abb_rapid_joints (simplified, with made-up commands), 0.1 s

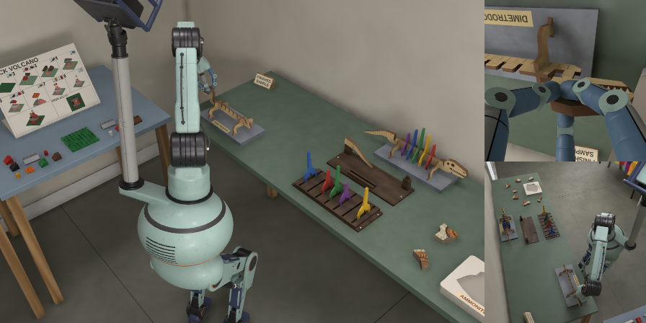R joints -31 34 75 -21 73 4, 488 226 103, 0 -30 -95, 81 55 -18, 10, tips 0 -13 144, 7 -2 145, -16 10 147. Torso joints 198. Base. Camera -1156 -811 1282, 68 37 -64, 44 -90 -5
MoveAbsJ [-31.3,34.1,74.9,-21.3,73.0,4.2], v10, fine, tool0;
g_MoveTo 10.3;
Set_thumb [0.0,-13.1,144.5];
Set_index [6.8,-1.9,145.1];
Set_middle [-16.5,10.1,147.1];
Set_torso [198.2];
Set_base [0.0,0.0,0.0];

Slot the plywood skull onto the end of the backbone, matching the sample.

MoveAbsJ [-31.3,34.0,75.0,-21.3,72.9,4.2], v10, fine, tool0;
g_MoveTo 0.5;
Set_thumb [0.0,-9.7,143.4];
Set_index [-2.6,-1.2,141.1];
Set_middle [-5.5,2.1,142.1];
Set_base [-0.1,0.1,0.0];
